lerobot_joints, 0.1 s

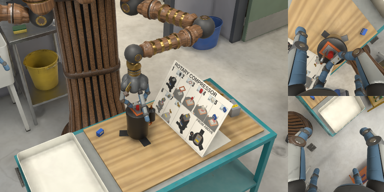R joints 93 101 -63 112 112 -93 94, 531 -514 444, 25 13 -96, 37 -93 -3, 195, tips 0 -110 179, 109 0 179, 0 109 179, -109 0 179. L joints 42 91 -87 117 -89 92 -5, 597 124 202, 2 0 -100, 20 -98 1, 27, tips 0 23 176, 127 0 173, 1 -23 176, -122 0 175. Torso joints 340. Base. Camera 1860 -166 1359, -73 19 -65, 26 97 -1
{"right_j1.pos": 92.8, "right_j2.pos": 101.1, "right_j3.pos": -63.2, "right_j4.pos": 111.8, "right_j5.pos": 111.8, "right_j6.pos": -93.4, "right_j7.pos": 94.1, "right_grip.pos": 100, "right_thumb_x.pos": 0.0, "right_thumb_y.pos": -109.6, "right_thumb_z.pos": 178.9, "right_index_x.pos": 109.4, "right_index_y.pos": 0.0, "right_index_z.pos": 179.0, "right_middle_x.pos": 0.0, "right_middle_y.pos": 109.4, "right_middle_z.pos": 179.0, "right_ring_x.pos": -109.4, "right_ring_y.pos": 0.0, "right_ring_z.pos": 179.0, "left_j1.pos": 42.5, "left_j2.pos": 91.1, "left_j3.pos": -87.2, "left_j4.pos": 116.5, "left_j5.pos": -88.8, "left_j6.pos": 91.6, "left_j7.pos": -4.6, "left_grip.pos": 14, "left_thumb_x.pos": 0.0, "left_thumb_y.pos": 23.1, "left_thumb_z.pos": 176.2, "left_index_x.pos": 126.5, "left_index_y.pos": 0.0, "left_index_z.pos": 172.7, "left_middle_x.pos": 1.0, "left_middle_y.pos": -23.3, "left_middle_z.pos": 175.5, "left_ring_x.pos": -121.8, "left_ring_y.pos": 0.0, "left_ring_z.pos": 175.0, "t1.pos": 339.7, "forward.pos": 0.0, "left.pos": 0.0, "turn_left.pos": 0.0}

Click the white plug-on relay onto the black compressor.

{"right_j1.pos": 92.7, "right_j2.pos": 101.3, "right_j3.pos": -63.1, "right_j4.pos": 111.6, "right_j5.pos": 111.9, "right_j6.pos": -93.5, "right_j7.pos": 94.1, "right_grip.pos": 100, "right_thumb_x.pos": 0.0, "right_thumb_y.pos": -109.6, "right_thumb_z.pos": 178.9, "right_index_x.pos": 109.4, "right_index_y.pos": 0.0, "right_index_z.pos": 179.0, "right_middle_x.pos": 0.0, "right_middle_y.pos": 109.4, "right_middle_z.pos": 179.0, "right_ring_x.pos": -109.4, "right_ring_y.pos": 0.0, "right_ring_z.pos": 179.0, "left_j1.pos": 42.3, "left_j2.pos": 91.2, "left_j3.pos": -87.2, "left_j4.pos": 116.4, "left_j5.pos": -88.4, "left_j6.pos": 91.7, "left_j7.pos": -4.7, "left_grip.pos": 6, "left_thumb_x.pos": 0.0, "left_thumb_y.pos": 3.6, "left_thumb_z.pos": 165.3, "left_index_x.pos": 129.6, "left_index_y.pos": 0.0, "left_index_z.pos": 170.3, "left_middle_x.pos": 0.1, "left_middle_y.pos": 7.6, "left_middle_z.pos": 157.3, "left_ring_x.pos": -121.5, "left_ring_y.pos": 0.0, "left_ring_z.pos": 175.2, "t1.pos": 338.4, "forward.pos": 0.0, "left.pos": 0.1, "turn_left.pos": 0.0}
